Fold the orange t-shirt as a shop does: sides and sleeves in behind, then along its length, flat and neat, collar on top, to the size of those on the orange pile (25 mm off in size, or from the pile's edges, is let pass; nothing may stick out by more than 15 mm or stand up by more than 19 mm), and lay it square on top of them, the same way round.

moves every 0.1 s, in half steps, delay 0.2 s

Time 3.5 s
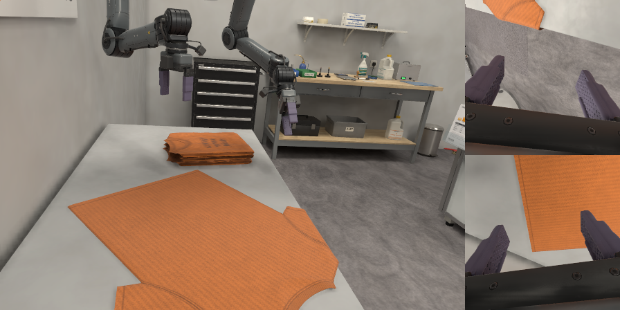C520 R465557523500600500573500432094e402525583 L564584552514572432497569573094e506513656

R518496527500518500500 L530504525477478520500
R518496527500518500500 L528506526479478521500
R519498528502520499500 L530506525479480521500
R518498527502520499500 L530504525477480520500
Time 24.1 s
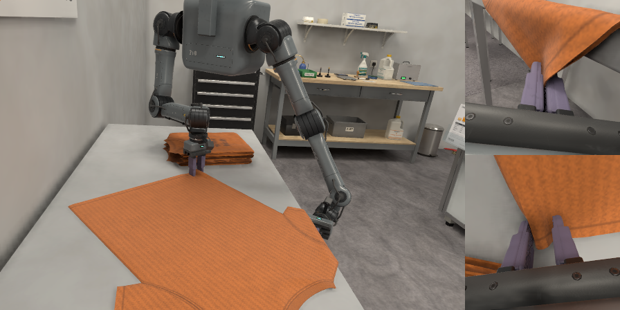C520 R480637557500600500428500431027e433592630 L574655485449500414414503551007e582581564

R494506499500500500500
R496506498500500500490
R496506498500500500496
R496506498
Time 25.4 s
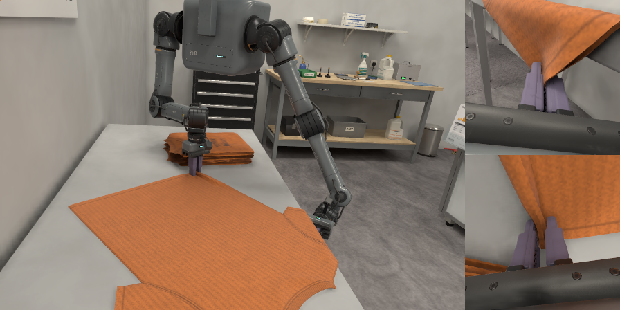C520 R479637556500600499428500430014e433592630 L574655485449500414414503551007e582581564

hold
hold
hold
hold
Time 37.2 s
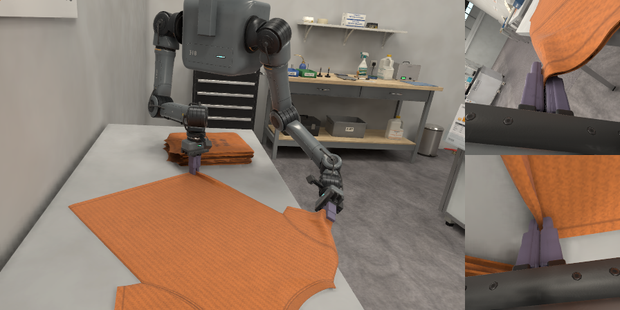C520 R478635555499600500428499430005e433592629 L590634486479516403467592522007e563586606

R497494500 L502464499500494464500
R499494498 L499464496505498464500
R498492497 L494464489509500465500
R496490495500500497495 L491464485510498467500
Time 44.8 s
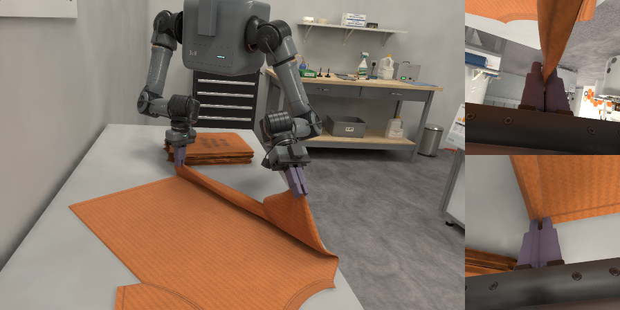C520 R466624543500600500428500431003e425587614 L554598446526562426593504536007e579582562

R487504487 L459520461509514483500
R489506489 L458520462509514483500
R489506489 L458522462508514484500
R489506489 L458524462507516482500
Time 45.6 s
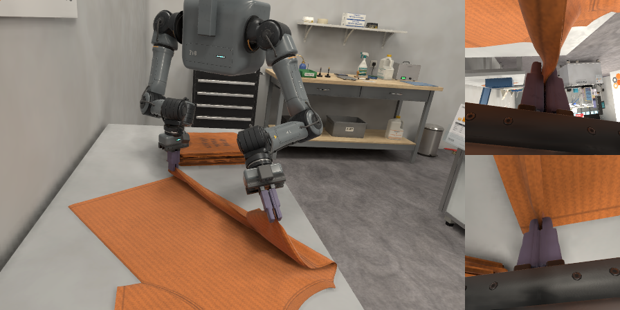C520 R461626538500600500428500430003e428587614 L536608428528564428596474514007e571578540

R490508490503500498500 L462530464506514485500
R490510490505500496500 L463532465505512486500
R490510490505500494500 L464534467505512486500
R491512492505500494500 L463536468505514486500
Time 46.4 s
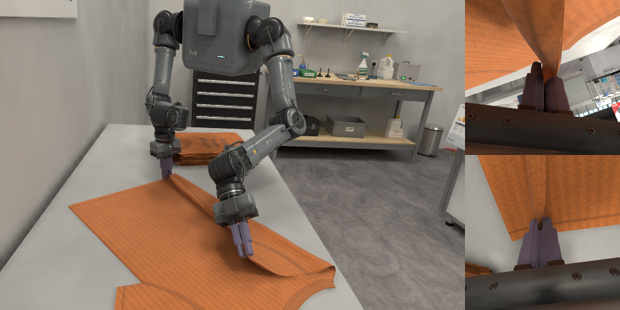C520 R456631534506600506428509431003e434587613 L520623413528564429588453492007e552574526

R494510495504500495500 L477534477504510489500
R496508498503500498500 L483524485504508495500
L492512493503504498500
hold
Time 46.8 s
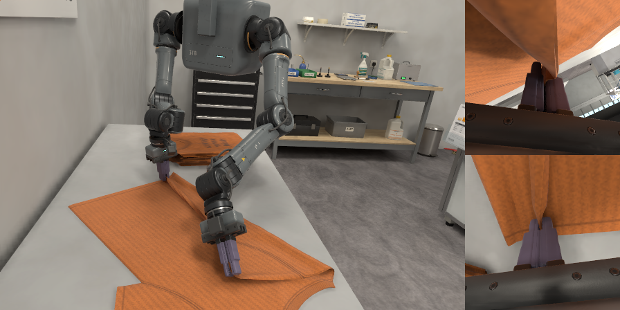C520 R455633532510599509429513431003e437586611 L515631408528564429583446484007e543571522

hold
R500500500 L501502502
hold
hold
hold
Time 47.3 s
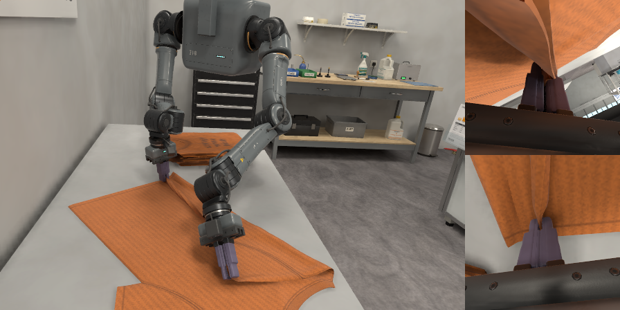C520 R455633532510599510429514431003e437586611 L514631408528565429583446483007e542571521

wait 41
R501500502 L505500504
R504500505 L509498508
R506500505 L510498510
R506500505 L509500508
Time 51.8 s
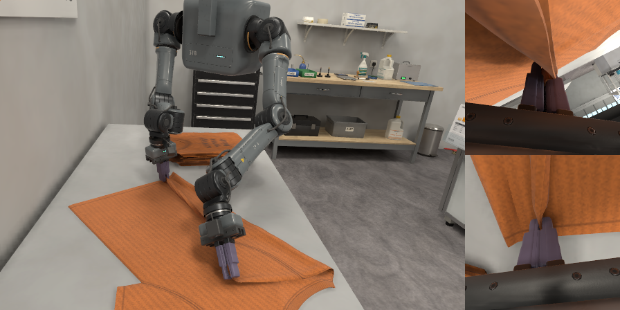C520 R455633533510599509429513431003e437586611 L515631409528565429583446483007e544571522

hold
hold
L500498500
hold
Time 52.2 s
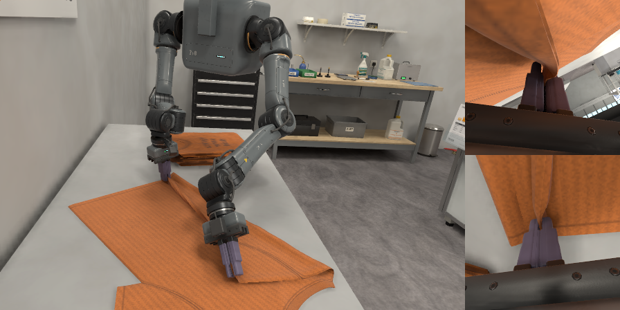C520 R456633533510599510429513431003e437586612 L517631410528565429583446483007e545572523

hold
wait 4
R496498498500500500510 L500498500500500500504
R495496496500500500518 L500496500500500500515
R494496495 L500494500
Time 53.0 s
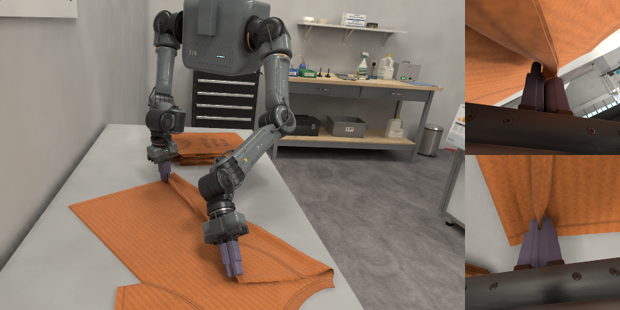C520 R456633533510599510429514431003e437586612 L517631410528565429583446483007e546572523

R495496494500500500529 L500494500499500498525
R495496494 L500496500
R495496496 L500496500500500500500
R496498498
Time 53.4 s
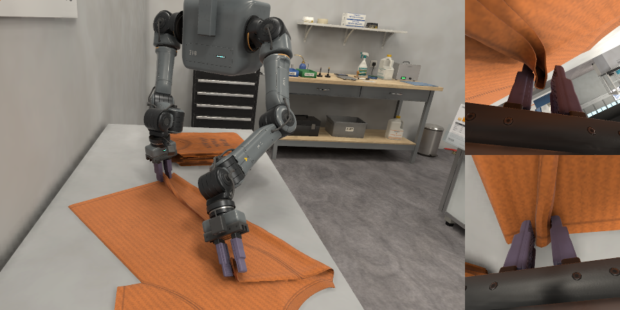C520 R455632532510599509429513431032e437586611 L517630410528564429582446484032e546572523

R499500498
L500500500
hold
hold
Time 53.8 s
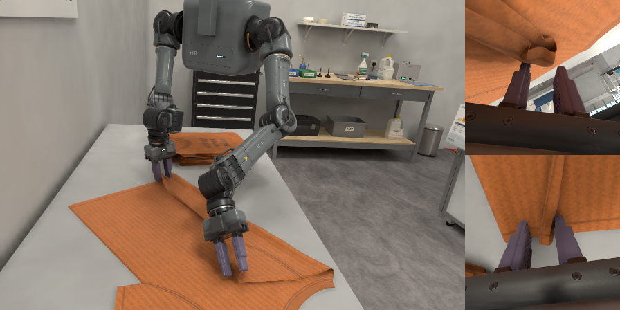C520 R454632532510599509429513431032e437586610 L517629410528564429582446484032e546572523

R499492498500500500503 L492494496500500500503
R499484498498500501507 L482486493500500500508
R495472496495500504500 L473474491
R494462495495500506510 L471468489500500500512
R491456492493500508500 L474464490504506499500
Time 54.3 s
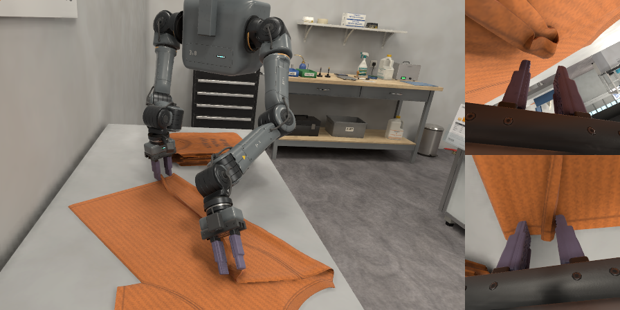C520 R453628531508599508428511431039e434586610 L513626408528564429582446484040e544571522

R490454490493500508504 L480462490510512497504
R491454489495500506500e486498498 L485464494512514496500
R490456490494500505500e507506510 L488466494510512497500
R491464492495500504500e516506511 L492472496509510498500
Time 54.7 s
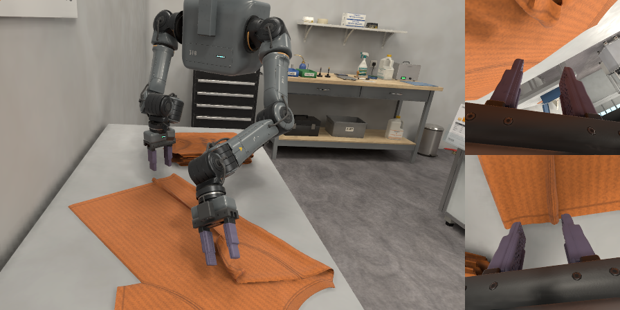C520 R451618529502600503428504431048e428584608 L508618406524568431580446474048e544569519

R492474493497500502500e518504507 L495480496506508498500
R496486495e511504504 L498490497
Re504502502
hold
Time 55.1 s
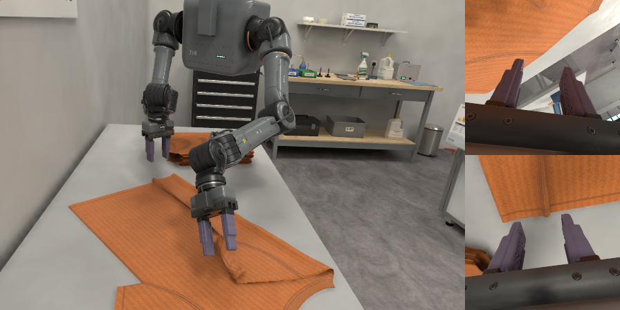C520 R450612528500600500428500431048e431585610 L507613406521571433577446467048e544568518

hold
R500508500
R500518500
R500530500
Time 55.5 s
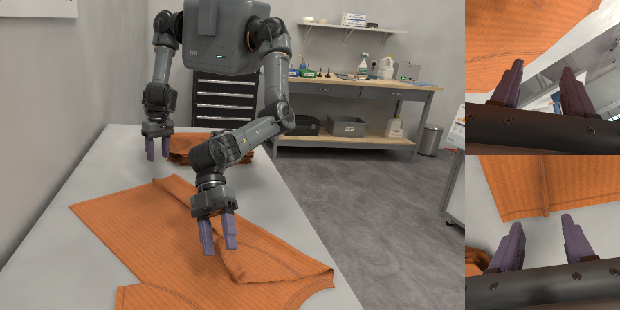C520 R450613528500600500428500431048e431586610 L507613406521571433577446468048e544568518

R500538500
R500540500
R499540498
R499540498
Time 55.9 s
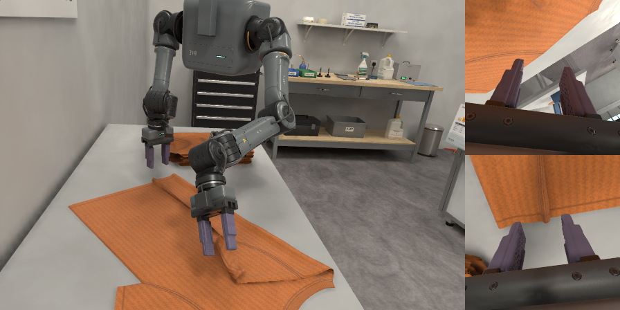C520 R450621528501600500428501431048e433587612 L507614406521571433578446468048e544568518

R499540498
R496538498
R494536495
R489530489
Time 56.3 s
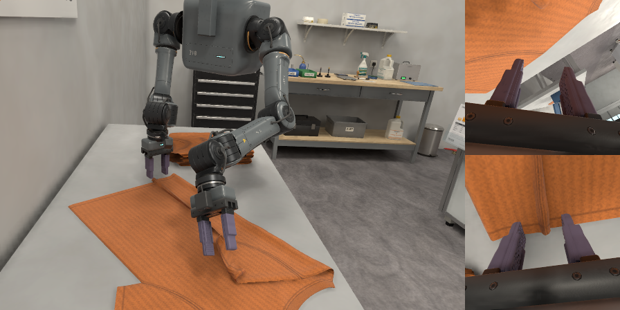C520 R449629527501600500428501431048e436587614 L507614406521571433577446468048e544568518

R481522482
R477512477
R483504485
hold
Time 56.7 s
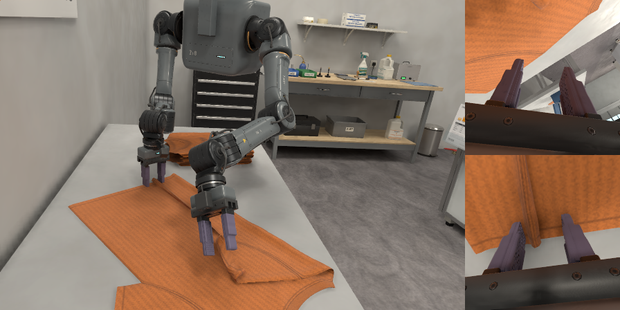C520 R446635524501600500428501431048e437586612 L507614406521571433577446468048e544568518

hold
hold
hold
R504492502498500501500 L501494504501504494503
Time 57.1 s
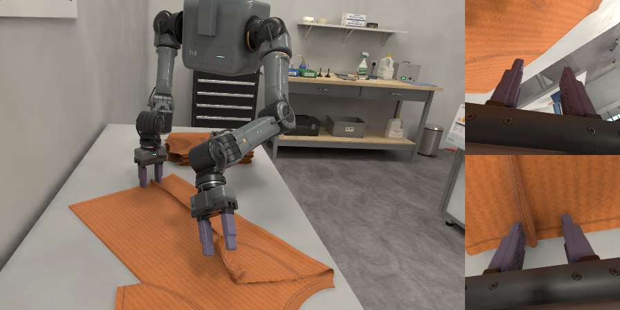C520 R445635523500600500428500431048e437586611 L507614406521571433577446468048e544568519

R509484505497500502500 L501488512501510489504
R512478509495500504500 L505484519504518482500
R514474512494500502500 L506482524504522476500
R516472511494500502500 L506480524503524475500
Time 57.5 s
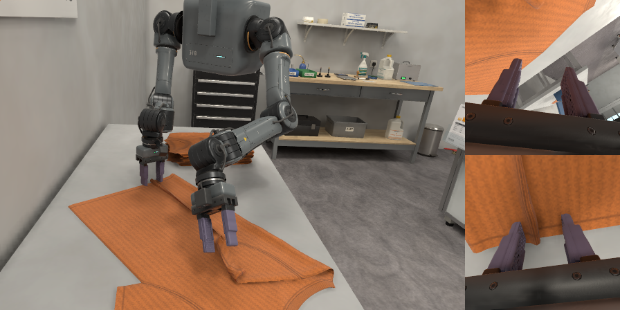C520 R446631524499600498428497430048e436587613 L507611408522570432570440461052e548568519

R516472511494500502500 L506480524505524474504
R515472509494500502500 L507478525505524474500
R512472509492500503500 L504480525503524475500
R512474509492500503500 L504482525503522475500
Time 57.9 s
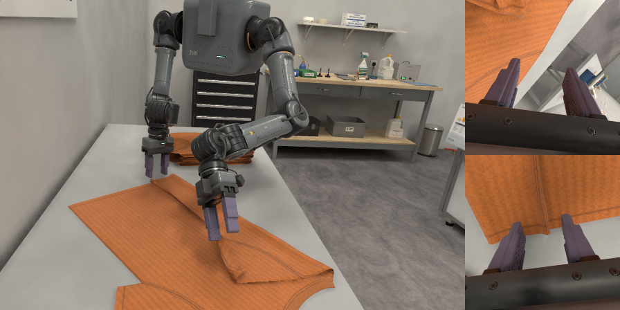C520 R450625526497600493428493431048e433588615 L509607414523568430548430448056e557567520

R512476509494500502500 L505482526506522475503
R510478507494500502500 L504480525506524475500
R512478506494500502500 L504482525503524475503
R510480507495500504500 L505484526503522475500
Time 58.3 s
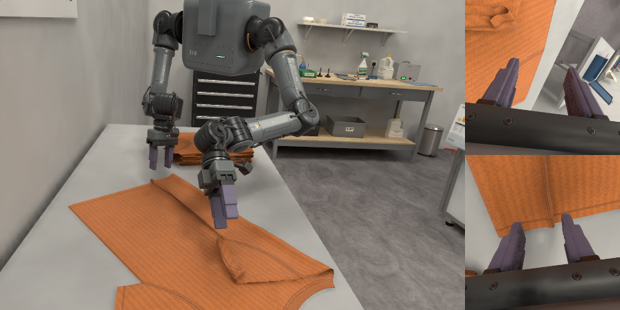C520 R452620528495599487428487431048e429588617 L509602420523566428523425439059e564565520

R509482505495500504500 L507484525505522474503
R505484504494500502500 L505482526506522472500
R505486504494500502500 L505482526506520472504
R504488502492500503500 L505484529505520474500
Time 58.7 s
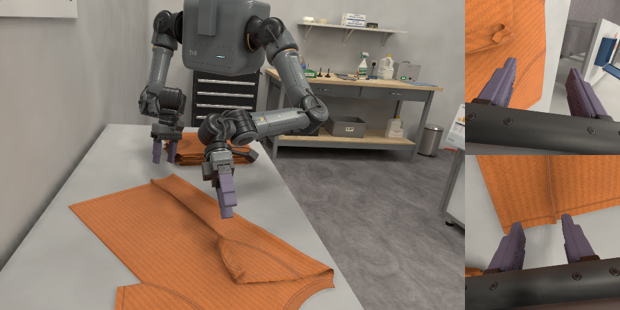C520 R454615529493598482429483432048e425587617 L511598426524563426496425434065e570562520

R503490500492500503500 L505486529504522472503
R500492500496500501500 L506486528504522472500
R499492498497500500500 L505484526505520474504
R499494498498500501500 L505486526505520474500
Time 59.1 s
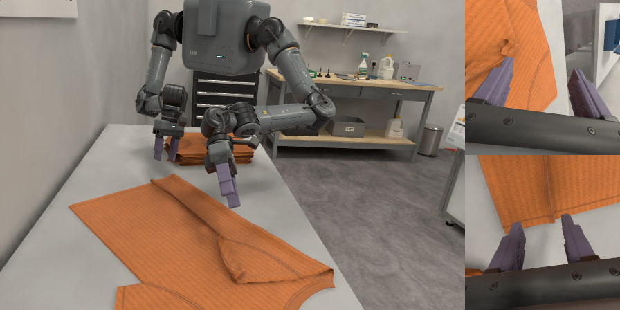C520 R455613530491597478429478433048e422587617 L512595432524560424469431435072e576559520

R500494500498500501500 L502488526506520472503
R502494499498500501500 L504490525506520472500
R500494500498500501500 L501490524505522474504
R500494500497500500500 L504490525505520474500
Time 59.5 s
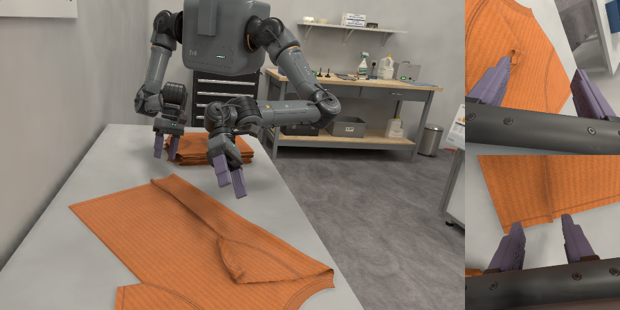C520 R455612530490597476429476433048e421587616 L513592438525559423446443439079e579558521

R500494500497500500500 L504492528506520472503
R499494498497500502500 L502494529506520472500
L502494526506518472503
R500496497498500501500 L503494523507518470500
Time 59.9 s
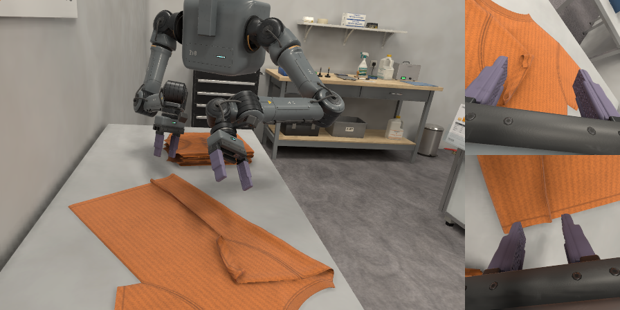C520 R455610529489596474429474434048e420586616 L513590444524557421426459447086e582557522

R500496497497500500500 L501494524508520471503
R499496498 L501496524506520472500
R500498500498500501500 L501498522506518472500
R499498498497500502500 L502496516506514478500
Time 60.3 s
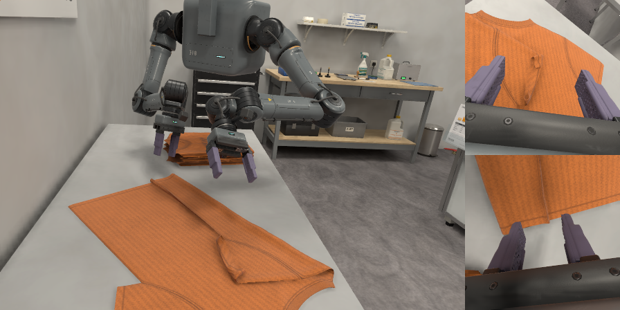C520 R455609529489596473430473434048e419586616 L514589450525555420411480458092e583558524

L499498511503510485500
R500500500 L499500506501506492500
hold
hold
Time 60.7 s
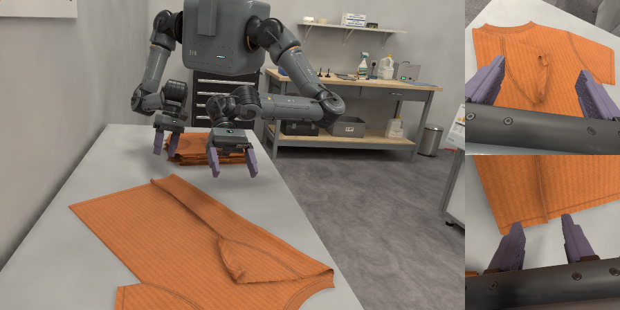C520 R455609529488595471430472435048e418586616 L514588452525554420406493466092e583558524

hold
L496508495507500502496
L493514488515502503485
L493522480525502506500
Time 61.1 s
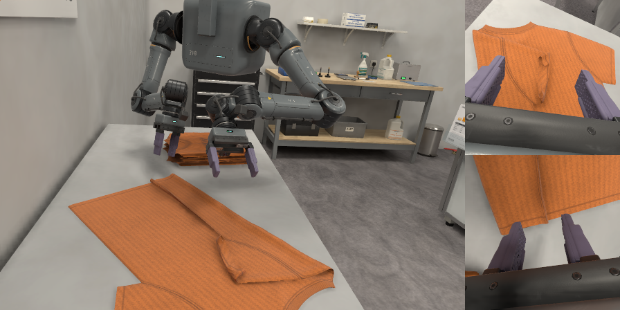C520 R455609529488595471430472435048e418586616 L513589452525556421406493466092e582560525

L496528475530502507480
L498534474530502507500
L499534473530502507489
L500534474532502508500
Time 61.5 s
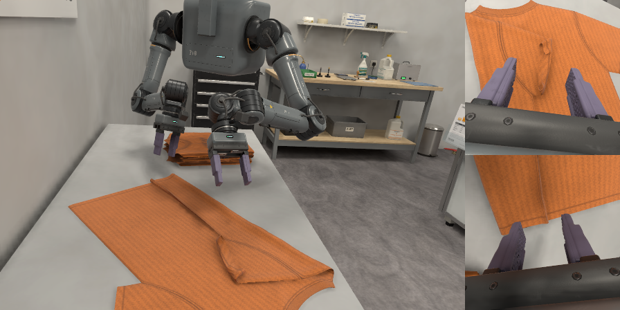C520 R455609529488595472430472435048e418586616 L512595447520573435406496466066e568576535

L502536476532502508490
L503538475530504510500
L506542472530504512491
R502500499 L515546471528504516500
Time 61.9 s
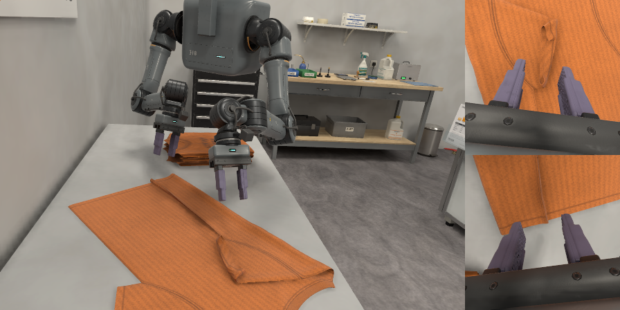C520 R455609529488595472430472435048e418586616 L513604441513588454406497467044e547582537

L522550470526504518491
L528552471526504518500
L529550472526504518491
L524548479525504519500
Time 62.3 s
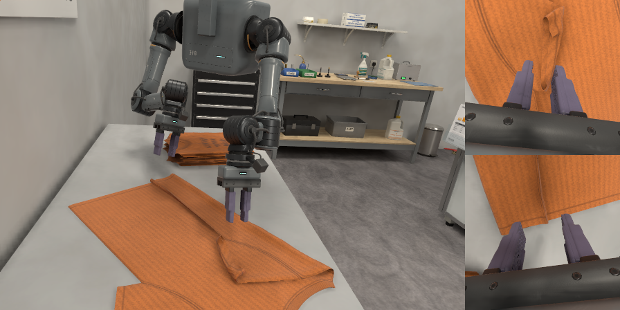C520 R455609529488595471430472435048e418586616 L518615434499597475405491469026e537578530

L517546489523502517500
L508554497516502511500
L502562499506502505500
L501556502
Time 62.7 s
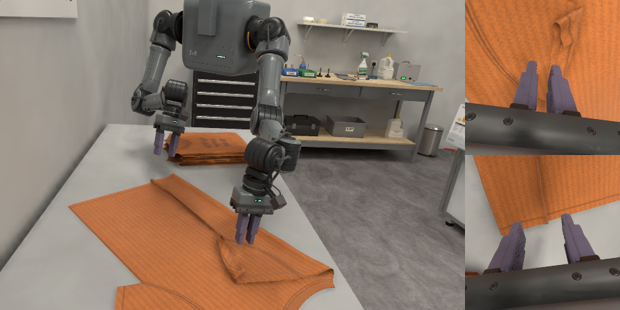C520 R455609529488595471430472435048e418586616 L521626431487599491406485470017e538570521

L501540502
L500520500
hold
L500502500500498500497
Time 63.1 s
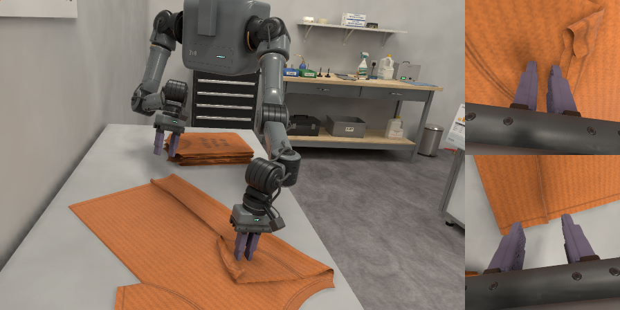C520 R455609529488595471430472435048e418586616 L521635431486599492406484470017e541569520

hold
hold
L501502502500500500496
hold
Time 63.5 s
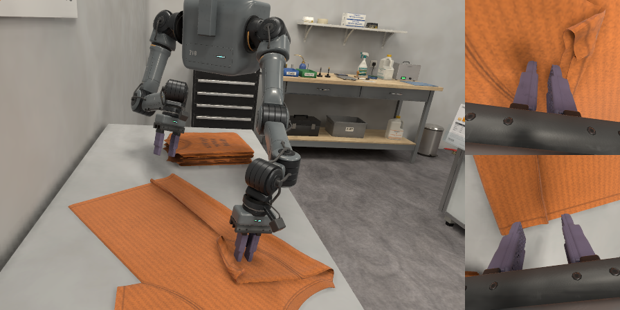C520 R455609529488595471430472435048e418586616 L521635431486599492406484469014e541569520

L498502501500500500503
hold
hold
hold
hold
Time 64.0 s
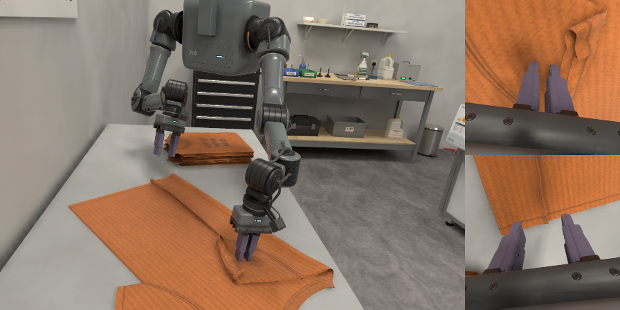C520 R455609529488595471430472435048e418586616 L521635431486599492406485469013e541570520

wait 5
L500502500500500500505
L497502500500500497500
L496502501500500497510
L494502499502500496500
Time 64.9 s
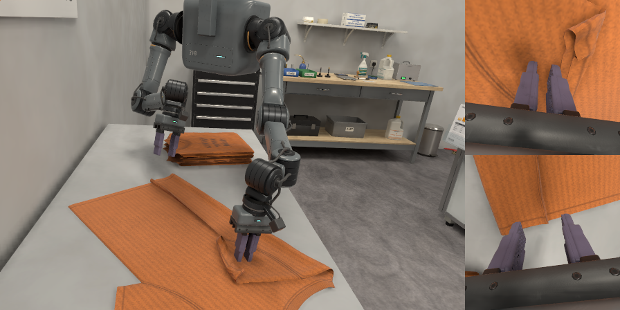C520 R455609529488595471430472435048e418586616 L521635431487599492406485469016e541569520

L493502498502502496514
L494502499501500494500
L496502501501500494507
L493502500
